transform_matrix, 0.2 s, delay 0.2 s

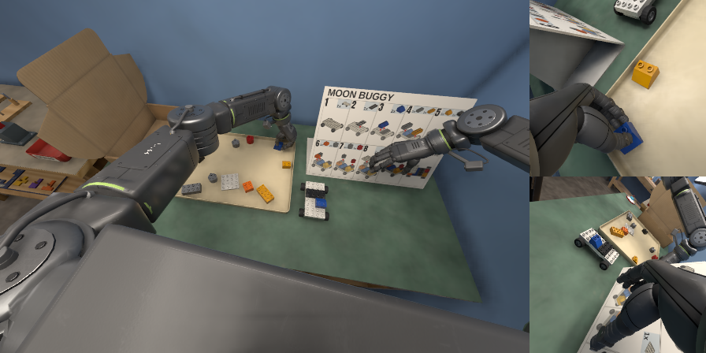R 489 -283 129, 0 0 -100, -11 99 0, 80, tips 13 -7 104, 18 85 106, 3 85 106, -11 86 102, -23 83 88. L 601 60 28, 3 33 -94, 9 94 33, 13, tips 13 -25 105, 20 -49 107, 5 -50 106, -9 -33 55, -18 -33 50. Camera 121 14 577, 50 12 -86, 23 -97 0
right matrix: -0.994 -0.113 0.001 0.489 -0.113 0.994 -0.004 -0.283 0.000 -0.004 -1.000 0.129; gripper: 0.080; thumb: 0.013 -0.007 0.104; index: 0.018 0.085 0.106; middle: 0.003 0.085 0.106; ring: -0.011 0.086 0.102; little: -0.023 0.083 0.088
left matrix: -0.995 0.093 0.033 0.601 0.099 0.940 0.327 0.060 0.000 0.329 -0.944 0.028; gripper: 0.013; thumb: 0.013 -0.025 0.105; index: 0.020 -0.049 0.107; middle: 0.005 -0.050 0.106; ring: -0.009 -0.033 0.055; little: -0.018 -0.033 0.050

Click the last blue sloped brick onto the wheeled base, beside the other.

right matrix: -0.994 -0.113 0.001 0.489 -0.113 0.994 -0.005 -0.283 0.000 -0.005 -1.000 0.129; thumb: 0.013 -0.007 0.105; index: 0.018 0.086 0.105; middle: 0.003 0.086 0.106; little: -0.023 0.085 0.087
left gripper: 0.000; thumb: 0.014 -0.034 0.102; index: 0.019 -0.044 0.104; middle: 0.005 -0.047 0.104; ring: -0.009 -0.033 0.053; little: -0.017 -0.033 0.048
